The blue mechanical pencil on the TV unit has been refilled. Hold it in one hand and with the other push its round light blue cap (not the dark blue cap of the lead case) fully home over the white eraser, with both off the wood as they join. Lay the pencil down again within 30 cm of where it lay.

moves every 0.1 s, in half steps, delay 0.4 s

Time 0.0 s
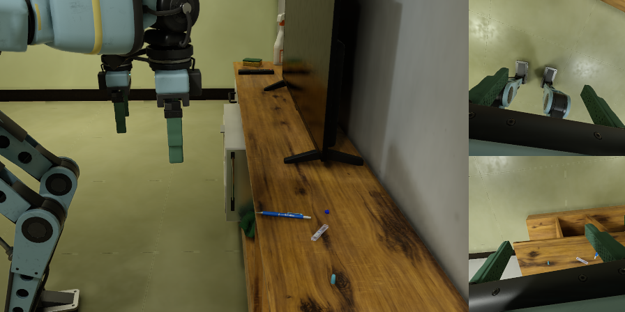C523 R476566430500600499485501599110e416506384 L435586517500600500515500401110e422535594

hold
R500504500 L500504500e494510499
R498514500e498516500 L498514500e481530496
R498526500e498528500 L496526501e472550492
R498538498e500540502 L498536500e469562490
R500546500500500502500e500546502 L498546500500500500500e469568489
R500554500e501550504 L498556500e467568489
R500550500e500546502 L500550500500500500500e475560489
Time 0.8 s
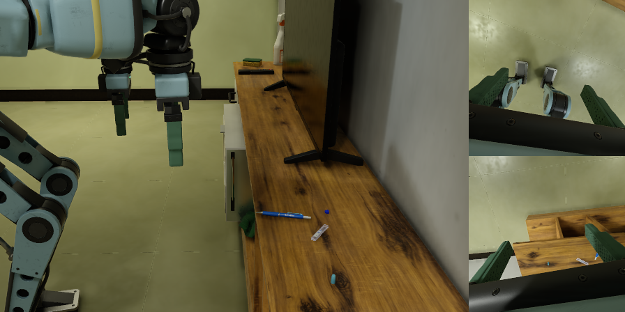C523 R476568430500600499485501599110e416508384 L434588517499600500515500401110e420538593

R500544500e500542500 L502542500e482554492
R502538500e500538500 L502538500e484552491
R500542500e500538500 L500542500e484552491
R500540500e502538498 L500540500e486550493
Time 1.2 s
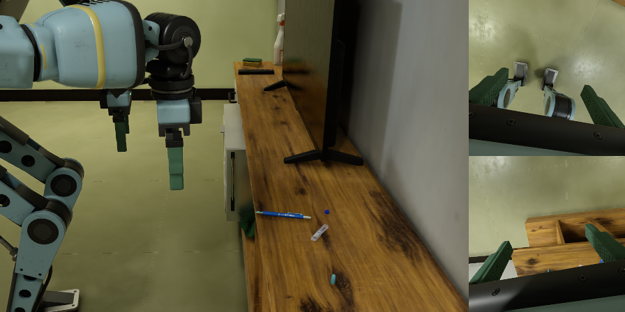C523 R476579430498600499485500599110e416517384 L434599517499600500515500401110e413552592

R500540500e502538498 L500540502e486552493
R500540500e502540498 L500540500e486552493
R500544500e502542500 L500544500e484554491
R502542500e502540498 L500542500e483554489
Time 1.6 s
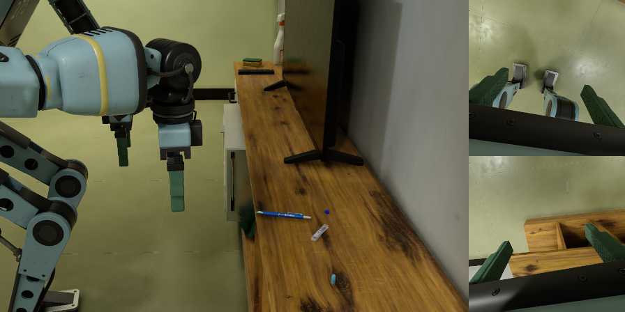C523 R476588430499600499485501599110e416526384 L434608517499600500515500401110e410563590

R502542500e502540498 L500544500e483554489
R500542500e502540498 L500544500e481554488
R500540500e503538497 L500540502e480554486
R502534502500500498500e503534495 L500536502e480554484
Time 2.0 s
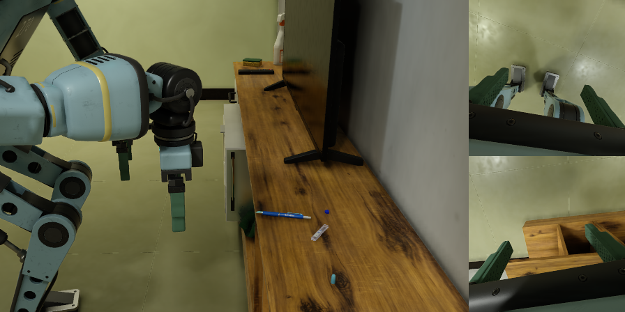C523 R476597430499600499485501599110e416535384 L434617517499600500515500401110e406575588

R500526502e505530493 L502528500e482554482
R500516500e503520495 L502516500e479540480
Re500510498 L500506500502500500500e480520482
hold
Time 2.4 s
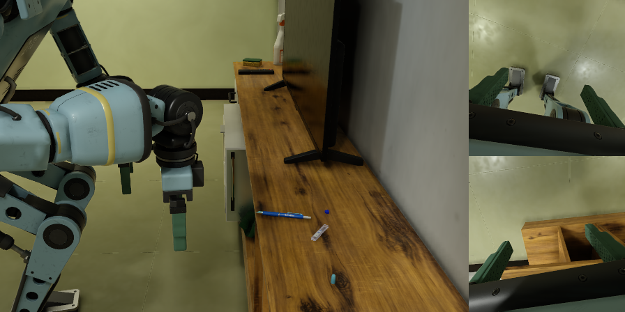C523 R476606430499600499485501599110e416543383 L434626517499600499515500401110e402586586

L500502500
hold
hold
R531502499500496498460
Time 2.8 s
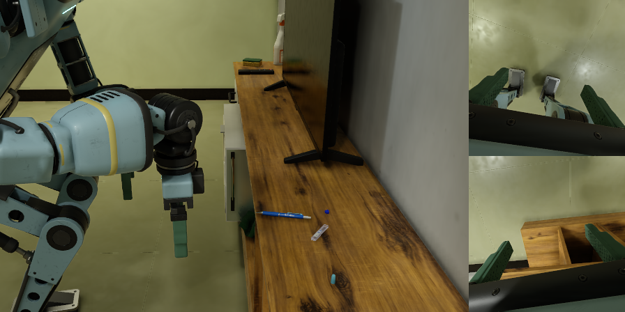C523 R476608430500600499485501599110e417548382 L435628517499600500515500401110e398595582

R563502496501490496460
R589502496501484496460
R603502495503478493460
R612502496502474491460
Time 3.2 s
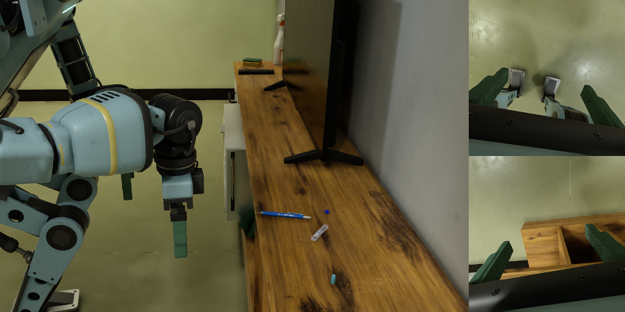C523 R477609430500600499484501599109e417548382 L435628517499600500515500401110e398595582

R612502496502472491466
R612500497502472491500
R614500495504472489500
R612502496504472489500
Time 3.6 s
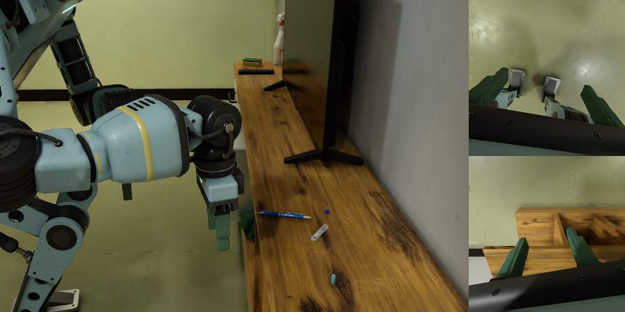C523 R496609429503600501472500596051e426555389 L435628517499600500515500401110e398595582

R612504496504472491500
R602510496503476493500
R593514496503480493500
R575526498503486493500
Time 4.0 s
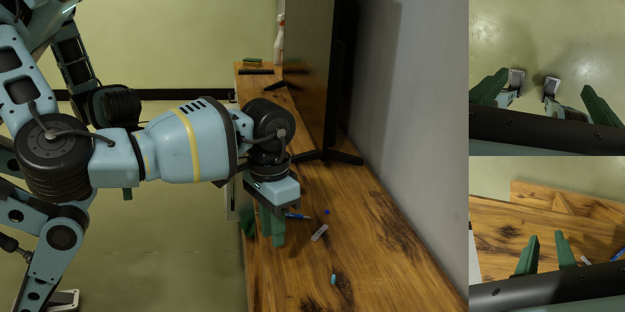C523 R520610428509599505452500588024e441558400 L435628517500600500515500401110e398595582

R551544499501490494500
R527544500499494496500
R510524500
hold
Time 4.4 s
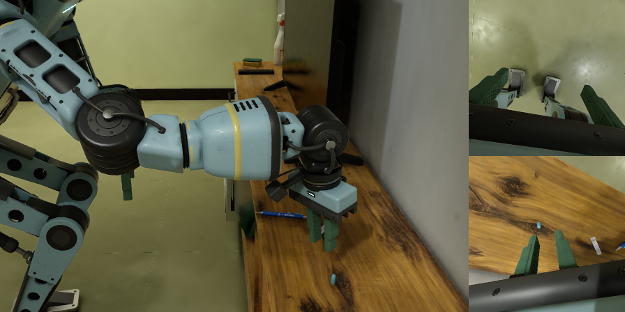C523 R541612428511599510438499579024e457554415 L435629517499600500515500401110e398595582

R500502498
R500502500500500500500
hold
R500500500
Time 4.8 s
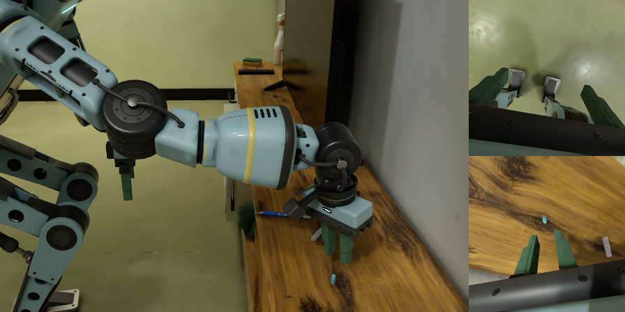C523 R546619428513599511435500576024e464552424 L435629517499600500515500401110e398595582

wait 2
R497518497
R495536495
R495544497
R500540498
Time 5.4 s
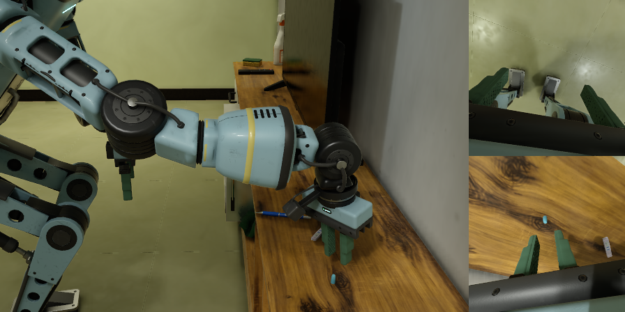C523 R546619428513599511435500576024e464552424 L435629517499600500515500401110e398595582

R502530500
R502520502
R500510500
hold
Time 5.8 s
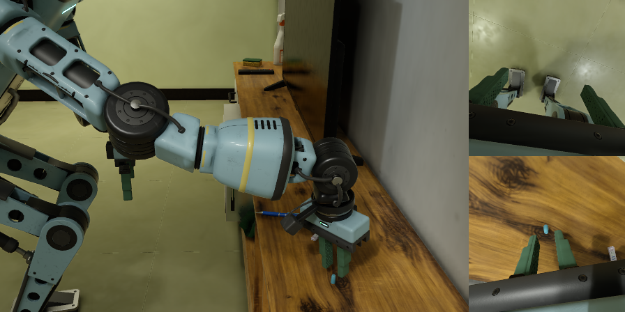C523 R545626427512599511435500576024e464553426 L435629517499600500515500401110e398595582

hold
R500500500500500500476
hold
hold
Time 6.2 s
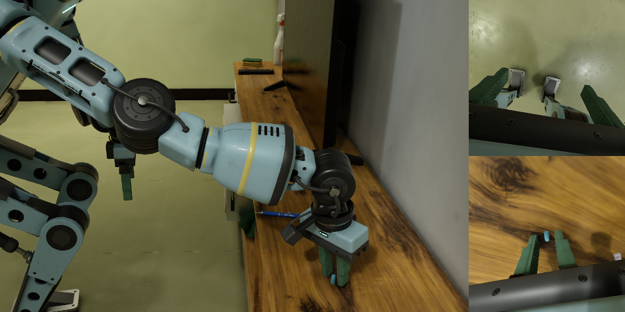C523 R545630427513599511435500576024e466552430 L435629517499600500515500401110e398595582

R500500500
R500496500
R499474504
R497450515
R491450549
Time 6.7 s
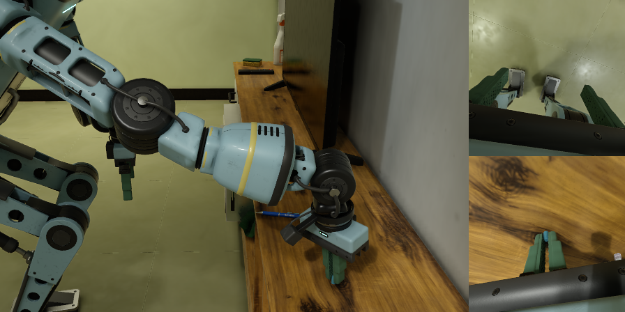C523 R545630427513599511435500576007e466553430 L435629517499600500515500401110e398595582

R486466585
R483484606e491520506
R484494610
R484500612
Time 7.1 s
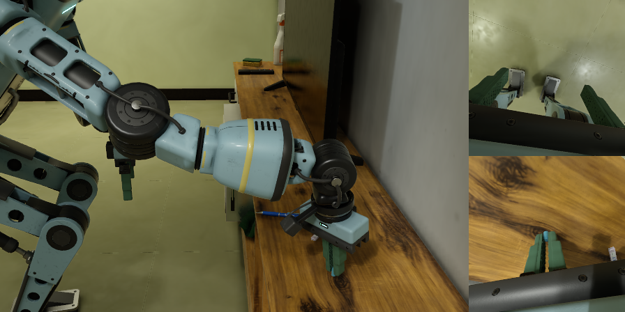C523 R545624428513599510435500576006e463554426 L435629517499600500515500401110e398595582

R484502612
R482502613
R484502610
R484500610
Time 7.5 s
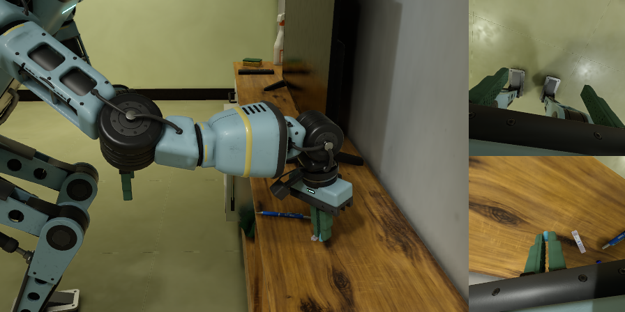C523 R542620449513599510435501576006e461558426 L435629517499600500515500401110e398595582

R484500612
R484500612
R484500610
R484500612
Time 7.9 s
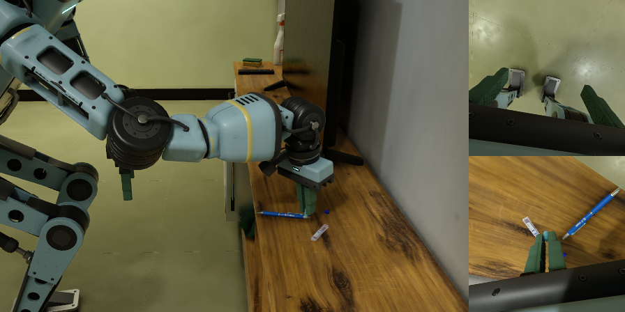C523 R539620473513599510435500576006e462562436 L435629517499600500515500401110e398595582

R484500612
R484500610
R482502611e506478583
R484506610
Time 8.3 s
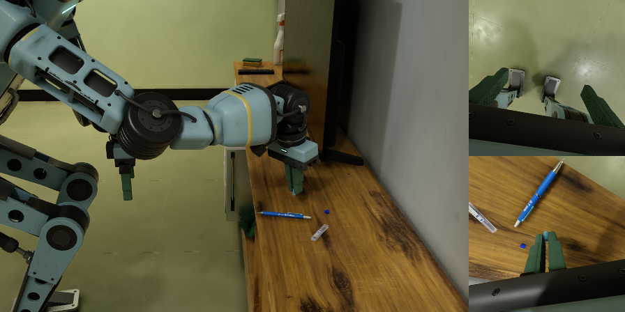C523 R535620497513599511435500576006e464563450 L435629517499600500515500401110e398595582

R486514603
R489534578
R496548546
R500544518
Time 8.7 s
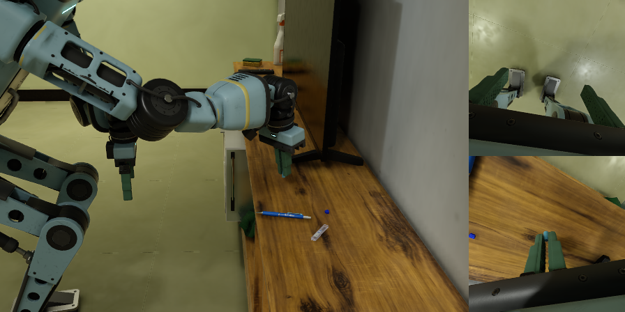C523 R532620521513599511435500576006e465560468 L435629517499600500515500401110e398595582

R501528506
R500514498
hold
hold
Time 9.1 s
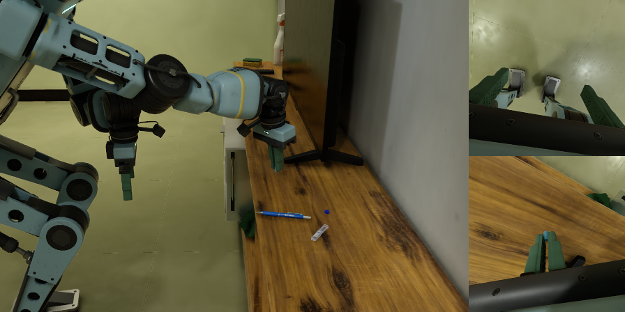C523 R529627538513599511435500576006e463553487 L435629517499600500515500401110e398595582

R500506498500500500520 L500500500500500500460
L500500500500500500460
R497506497 L500500500500500500460
L500500500500500500460
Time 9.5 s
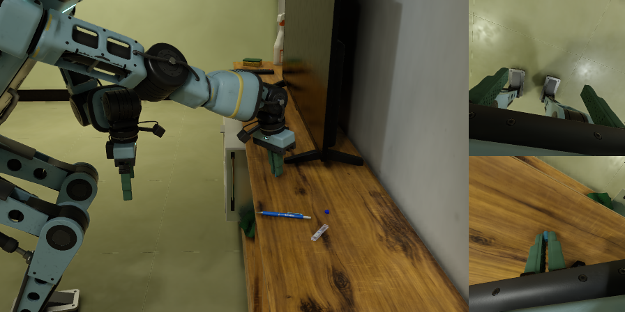C523 R529630539513599511435500576006e463549492 L435629517499600500515500401110e398595582

L500500500500500500460
L500500500500500500466
hold
hold
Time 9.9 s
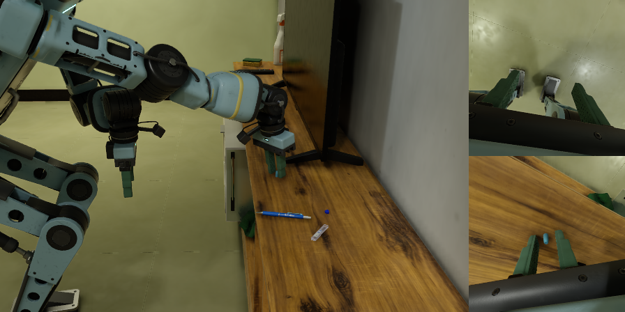C523 R529631539513599511435500576026e462550492 L435629517499600500515500401073e398595582

R500498500 L502498502
R499482496 L517490504500502498500
R498466490 L532482507499504496500
R498458484500496502500 L543478511501506496500
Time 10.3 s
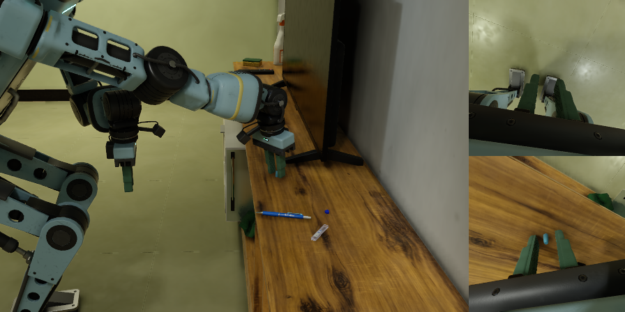C523 R529631539513599511435500576026e462551491 L435629517499600500515500401024e398595582

R500460465498472502500 L563468517500510492500
R503466442497444503500 L587456522501514487500
R503480432495428503500 L600456525501516485500
R502490436493422504500 L604460526501518485500
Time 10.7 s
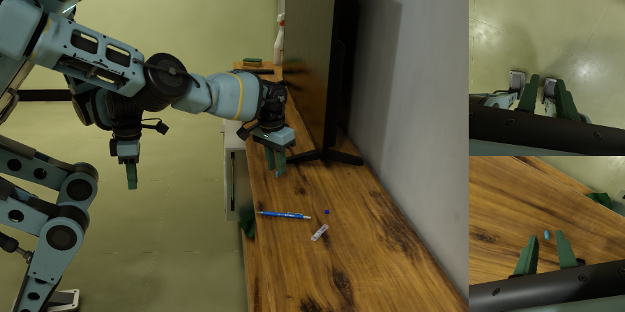C523 R529627538513599511435500576026e463554486 L438627518501600500513500401024e400594582

R503494442492420502500 L609468529500520484500e566466528
R506498443494418501500 L611476528500522482500
R506500443494418499500 L611484528498522480500
R504498446494420499500 L610490527498522480500
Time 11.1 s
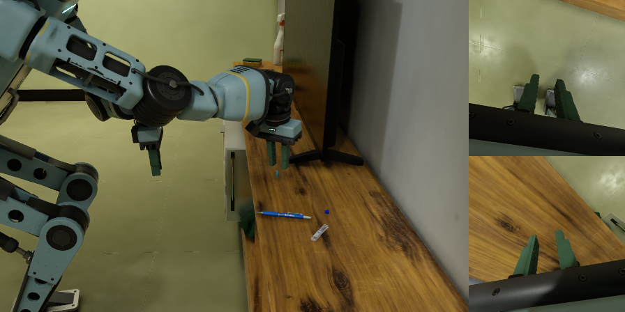C523 R530620527507599512413500550026e466557473 L455619522509600500504500400024e411590584

R505498448493420497500e512484471 L611492528496522482500
R507500447493420497500e511484469 L611492528496522482500
R508500443493420497500 L611494528496520482500
R508500443493420495500 L610496527494520483500
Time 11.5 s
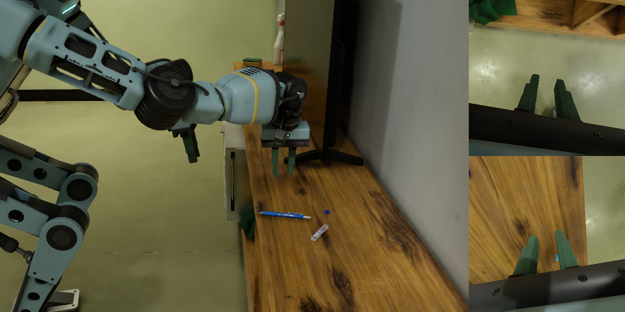C523 R530619515500600510400500492026e468555465 L479613528522598497488500401024e423583590

R509500441495420495500 L608502525495518485500
R508502437497420495500 L604512524495516487500
R508510437497432497500 L581530513495512489500
R508518443497446497500 L552546505496508493500
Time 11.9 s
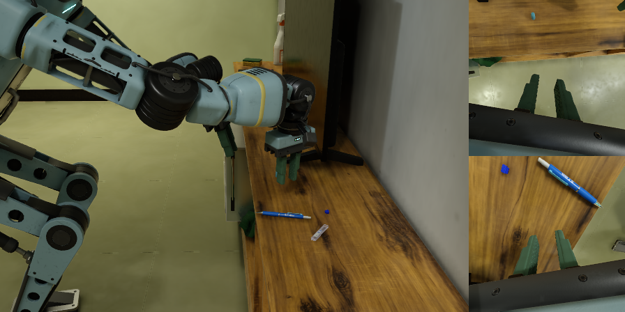C523 R532619503497600504422500437026e470552458 L503612534533594491472500404024e432576594

R505514466500470498500 L522536499
L506516499
R500498500500498500500
L498502500
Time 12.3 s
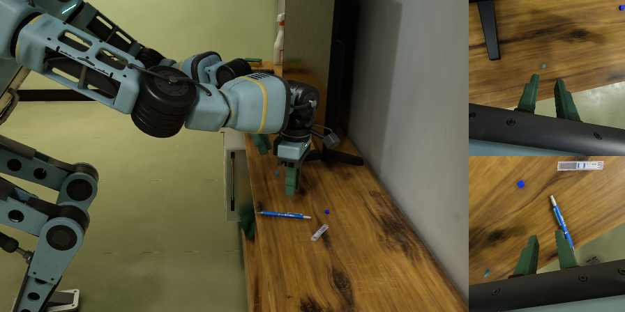C523 R534620490499600500468500405026e470552449 L524614539540590483461500408024e438570592

R500500500
hold
hold
R499518494 L511524493
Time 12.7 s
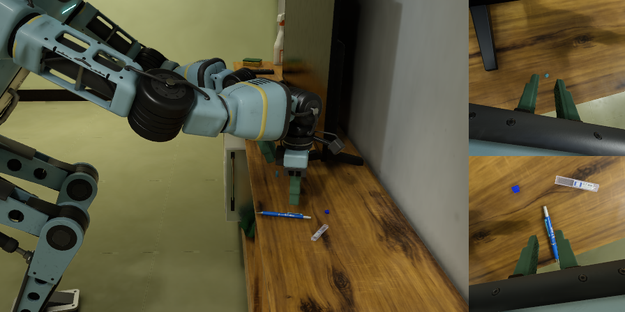C523 R534621485500600500481500402026e470553446 L527619539541589482460500408024e439569590

R496534491 L520544489
R494542493 L516544490
R497536497 L509532496
R500528500 L504518499
R500518500
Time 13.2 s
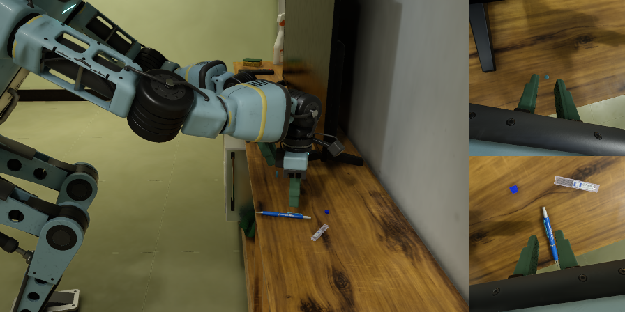C523 R534624484500600500481500402026e470553446 L529622538541589482460500408024e439569589

R500508500
hold
L500500500
hold
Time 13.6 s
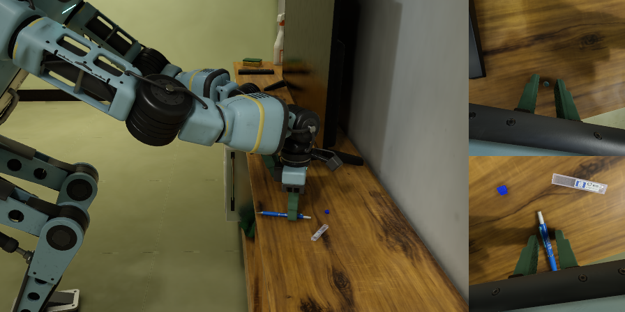C523 R533631484500600500481500402026e468555448 L531628537541589482460500408024e441568584

hold
R500502500
R500504500
R500504500
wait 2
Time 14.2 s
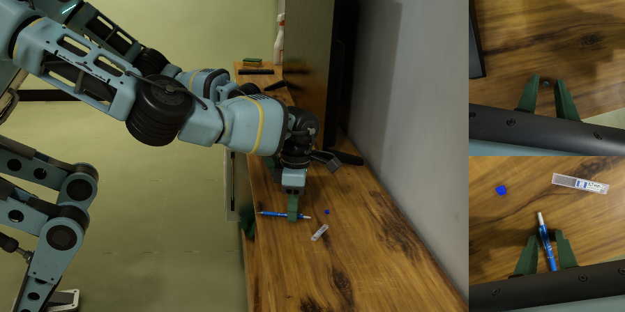C523 R533631484500600500481500402026e468556449 L531628537541589482460500408024e441568584

R500504500
R500506500
hold
hold
R500506500500498500474 L500500500500500500476
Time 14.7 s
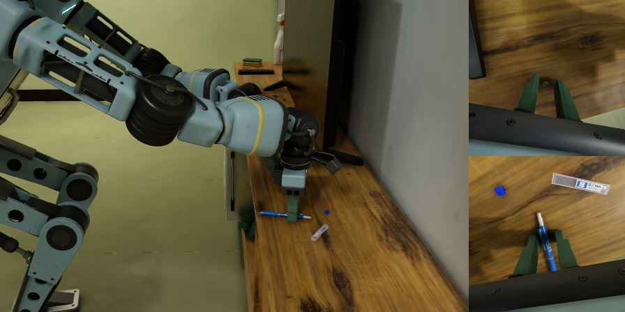C523 R533632484500600500481500402026e468556449 L531628537541589482460500408024e441568584

hold
R500506502502500498500
hold
hold
R500506502500500500500
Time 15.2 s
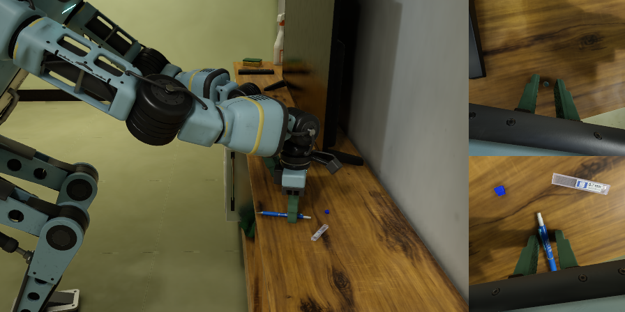C523 R533632484499600499481499402024e468556449 L531628537541589482460500408017e441568584

R499492504500498498500 L502492500
R498468511501494496500 L502476500
R499452521501482485500 L502458502492502502500e506492525
R497450540500468473500 L501446504477508505500e504490536
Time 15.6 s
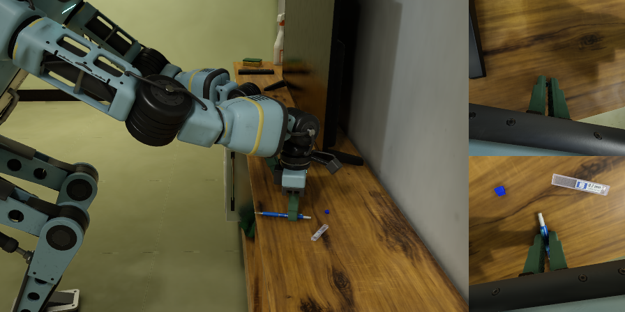C523 R533632484500600500482500402008e468556449 L530628537541589482460500408006e441568584

R493464553501458467500 L501444506465510508500e500492537
R494472557502454465500 L503446503461512509500
R495480552500454465500 L503452503459512509500
R496482554500454465500e492502475 L504454507459512507500
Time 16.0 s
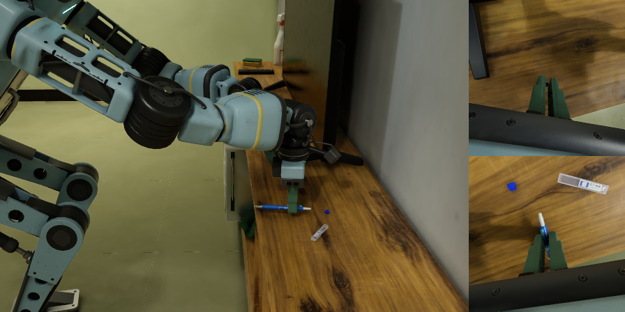C523 R533626486505600500488501401008e468556444 L531623537541589480459498409006e441568586

R496482554502452463500 L504452509459512507500
R496482554502452463500 L502452508459512509500
R494480555502454463500 L504448509459512509500
R492480557500454465500 L502446510459512509500
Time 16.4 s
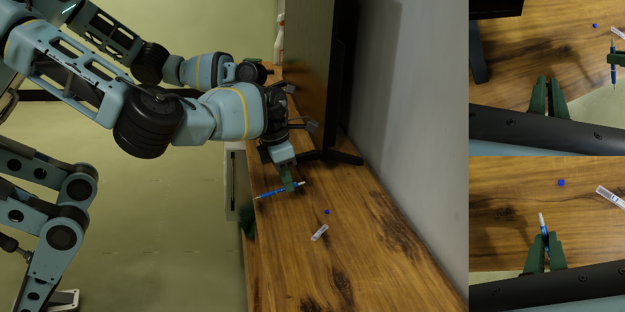C523 R532619497530595506521500402008e465557437 L531612538532582453453471417006e442566593

R491478559500454465500 L500456502467508507500
R490478564502454463500 L495482489479506505500
R488478564503460467500 L495502485490504502500
R487478560501470477500
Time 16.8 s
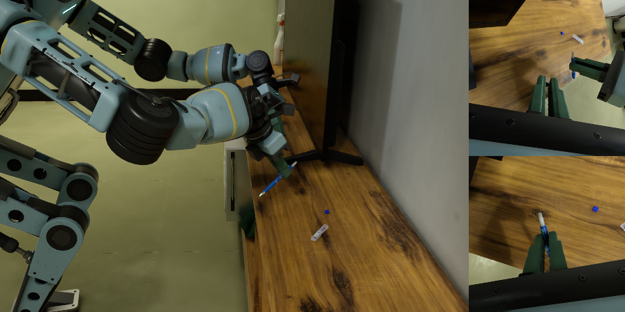C523 R531615509550584522552491415008e464558433 L532601540522565428449444434006e444563594

R490484545501480485500 L500502498
R497492521
hold
R500500500
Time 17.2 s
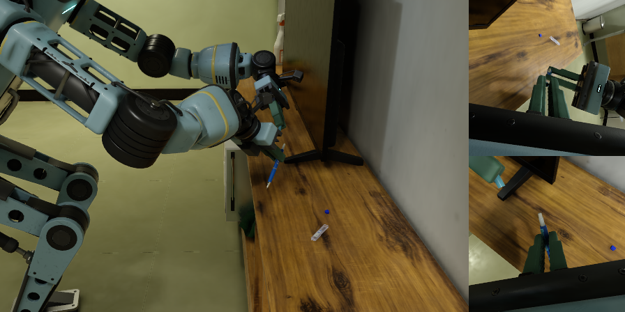C523 R529611523560569540573475436008e463559433 L531596539516552416449432448006e446560593

hold
hold
L501502494
L499502488
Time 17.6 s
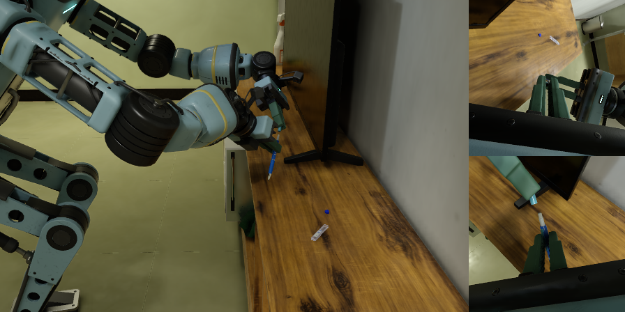C523 R528608529560565546576470443008e464559435 L531596539516552416449432448006e446560592

L499502488
L499502494
L500502498
hold
hold
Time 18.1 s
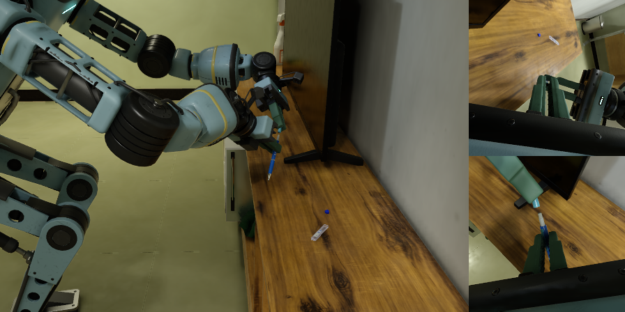C523 R528608529560565546576470442008e463559434 L531596537516552416449432448006e446560592

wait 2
L499502496
L499504494
L499506494
L499506494
L499506494
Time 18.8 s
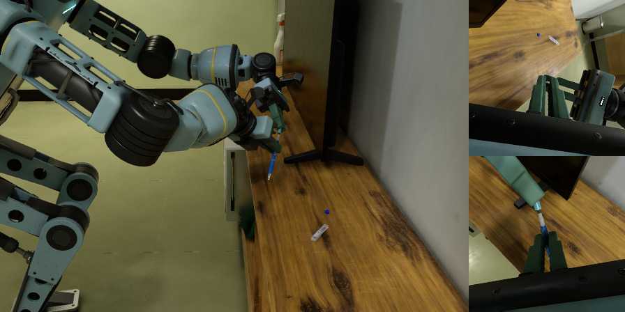C523 R528608529560565546576470442008e463559434 L531596537516552416449432448006e446561591

L499504496
hold
hold
L498502498
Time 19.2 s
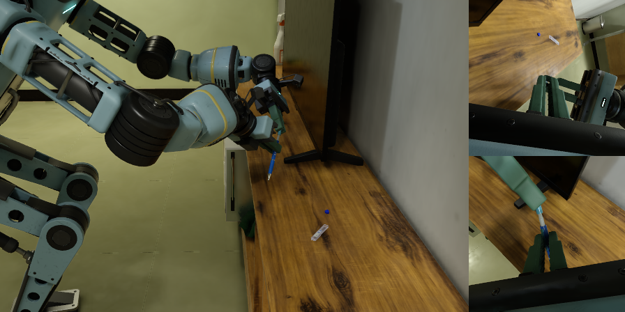C523 R528608529560565546576470442008e463559434 L531597535516552416449432448006e446561591

hold
hold
L500500498
hold
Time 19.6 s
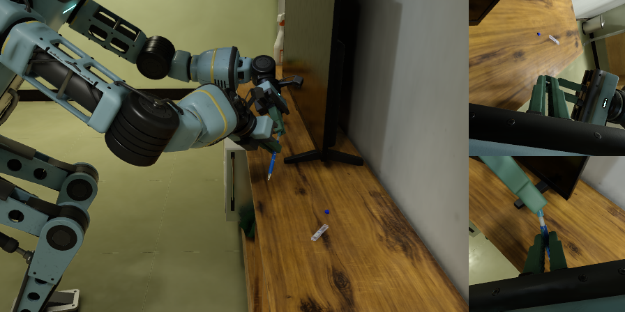C523 R528608529560565546576470442008e463559434 L531598535516552416449432448006e446561590

L502502498
hold
L500502500
hold
L498502500
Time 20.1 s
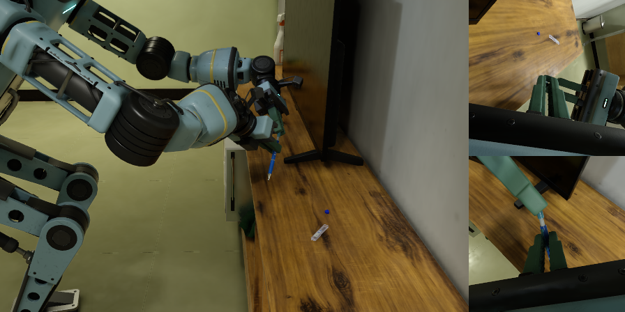C523 R528608529560565546576470442008e463559435 L531598535516552416449432448006e446562590

L498500498
L499500496
L501502496
L500504498
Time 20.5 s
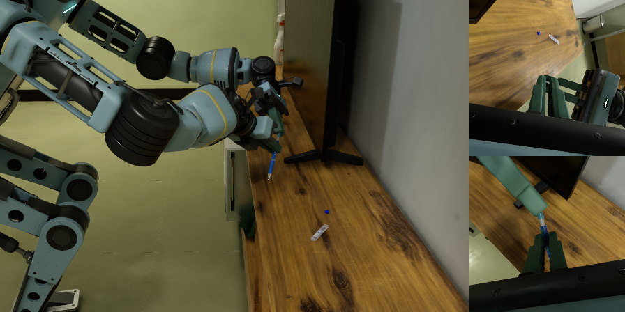C523 R528608529560565546576470442008e464559435 L531599534516552416449432448006e446561590

hold
hold
hold
L499506494
